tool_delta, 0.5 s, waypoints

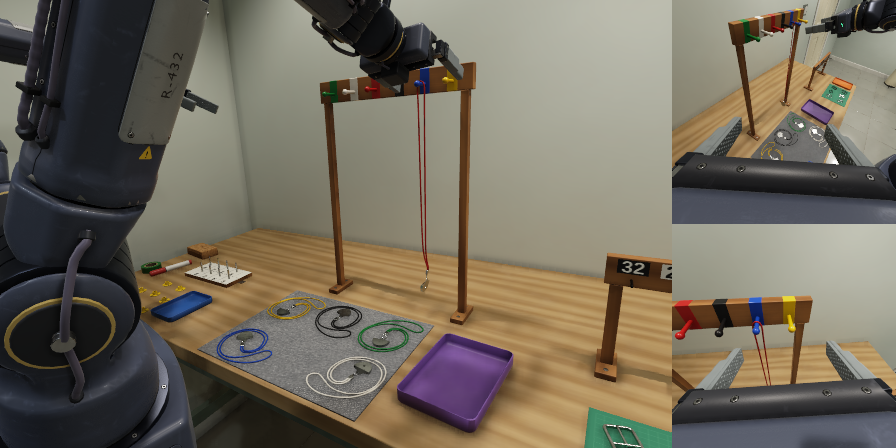R 161 -56 733, 61 38 70, 77 -9 -63, 110. L -285 -43 871, 88 47 -8, -8 -3 -100, 110. Base. Camera 444, -2 26 96, 100 7 0

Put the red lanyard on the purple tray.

R451459494500468511500 L500500500500500500500
